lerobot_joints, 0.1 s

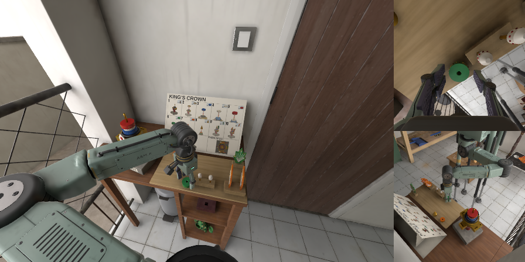R joints -79 99 86 131 -99 -87 -7, 577 78 41, 0 0 -100, -71 -71 0, 59. Torso joints 605. Camera 242 7 568, 79 7 -61, 8 -100 0
{"j1.pos": -78.7, "j2.pos": 99.1, "j3.pos": 86.5, "j4.pos": 131.0, "j5.pos": -99.2, "j6.pos": -86.8, "j7.pos": -7.4, "grip.pos": 49, "t1.pos": 605.0}

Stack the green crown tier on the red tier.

{"j1.pos": -78.6, "j2.pos": 98.3, "j3.pos": 87.9, "j4.pos": 131.3, "j5.pos": -97.7, "j6.pos": -86.1, "j7.pos": -7.6, "grip.pos": 49, "t1.pos": 605.1}
